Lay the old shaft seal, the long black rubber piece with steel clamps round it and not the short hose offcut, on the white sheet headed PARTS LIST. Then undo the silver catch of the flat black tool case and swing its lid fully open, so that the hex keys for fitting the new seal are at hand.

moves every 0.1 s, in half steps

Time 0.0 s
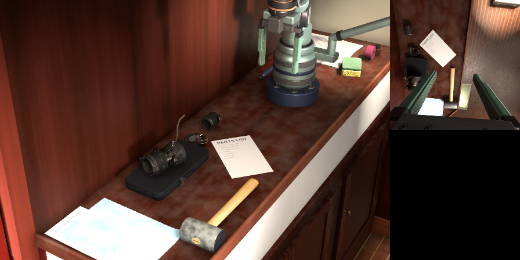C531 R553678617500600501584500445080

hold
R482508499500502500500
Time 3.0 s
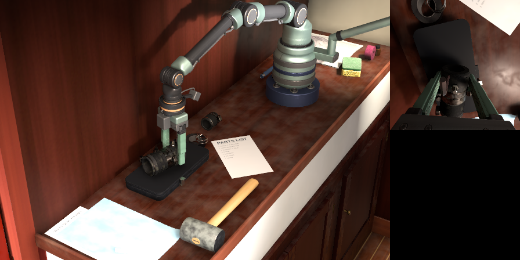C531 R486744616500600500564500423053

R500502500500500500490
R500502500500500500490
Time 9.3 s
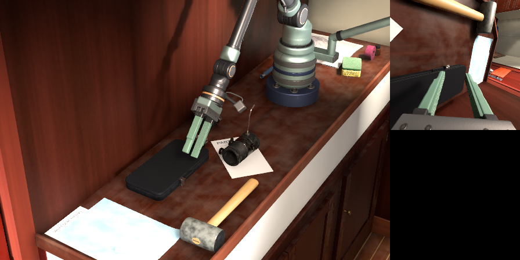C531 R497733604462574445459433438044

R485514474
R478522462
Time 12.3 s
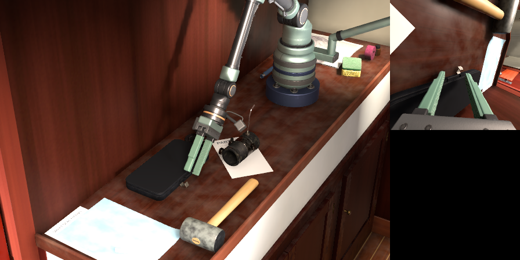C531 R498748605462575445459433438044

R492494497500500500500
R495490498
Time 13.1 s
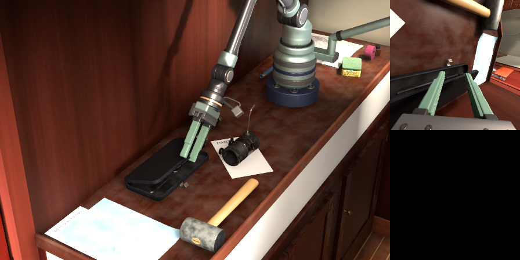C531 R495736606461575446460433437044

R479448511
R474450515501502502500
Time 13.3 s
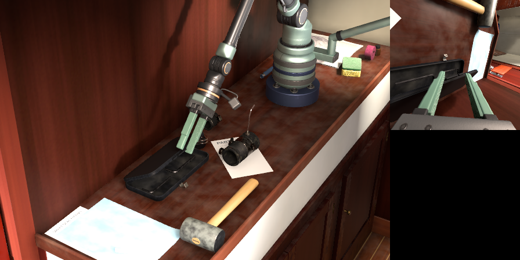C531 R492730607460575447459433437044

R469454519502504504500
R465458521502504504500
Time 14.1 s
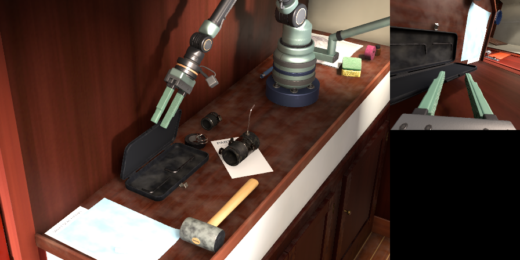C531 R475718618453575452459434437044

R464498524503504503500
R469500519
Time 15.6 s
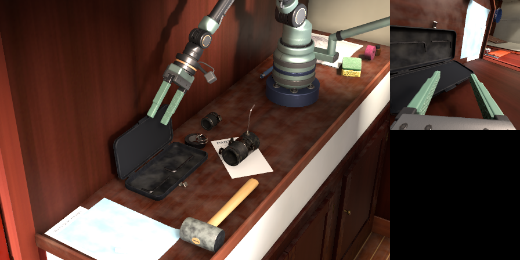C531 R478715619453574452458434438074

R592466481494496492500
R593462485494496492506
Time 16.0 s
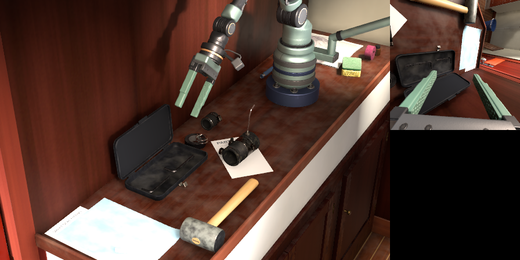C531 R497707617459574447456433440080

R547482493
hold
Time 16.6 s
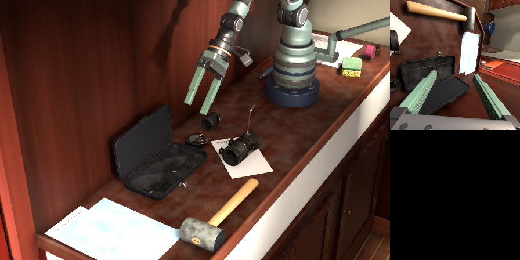C531 R501706616461575446455433440080

hold
hold
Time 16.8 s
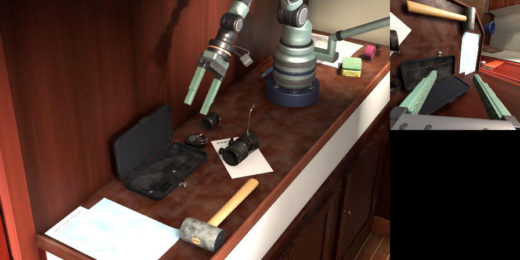C531 R501706616461575446455433440080

hold
hold
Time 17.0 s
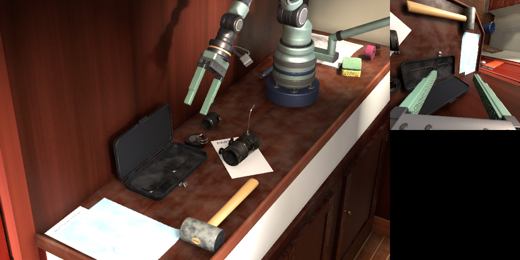C531 R501706616461575446455433440080

hold
hold
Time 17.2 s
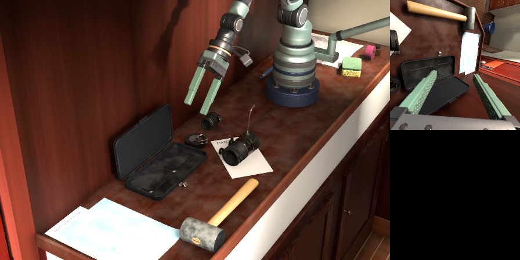C531 R501706616461575446455433440080

done
